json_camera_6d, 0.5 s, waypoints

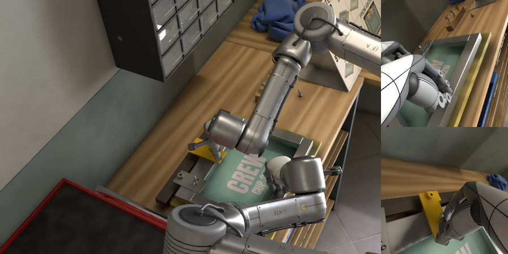R 72 71 1362, 11 68 73, -17 -71 68, 1, tips 18 38 122, 19 62 123, 7 48 70, -11 46 62. L 248 162 1253, 11 67 74, 36 66 -66, 0, tips 18 -46 132, 24 -56 134, 6 -58 134, -11 -61 131. Base. Camera 1926, -11 -68 -73
{"right": {"position": [0.072, 0.071, 1.362], "rotation": [-0.979, 0.201, -0.039, -0.173, -0.708, 0.684], "gripper": 0.001, "thumb": [0.018, 0.038, 0.122], "index": [0.019, 0.062, 0.123], "middle": [0.007, 0.048, 0.070], "ring": [-0.011, 0.046, 0.062]}, "left": {"position": [0.248, 0.162, 1.253], "rotation": [0.928, -0.333, 0.169, 0.358, 0.664, -0.656], "gripper": 0.000, "thumb": [0.018, -0.046, 0.132], "index": [0.024, -0.056, 0.134], "middle": [0.006, -0.058, 0.134], "ring": [-0.011, -0.061, 0.131]}, "base": [0.000, 0.000, 0.000]}

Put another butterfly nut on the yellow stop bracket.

{"right": {"position": [0.072, 0.074, 1.365], "rotation": [-0.979, 0.202, -0.039, -0.173, -0.708, 0.685], "gripper": 0.002, "thumb": [0.018, 0.037, 0.122], "index": [0.019, 0.064, 0.124], "middle": [0.007, 0.047, 0.070], "ring": [-0.011, 0.046, 0.062]}, "left": {"position": [0.248, 0.171, 1.259], "rotation": [0.927, -0.333, 0.173, 0.360, 0.657, -0.663], "gripper": 0.000, "thumb": [0.017, -0.045, 0.133], "index": [0.024, -0.058, 0.135], "middle": [0.006, -0.059, 0.135], "ring": [-0.011, -0.062, 0.131]}, "base": [0.000, 0.000, 0.000]}
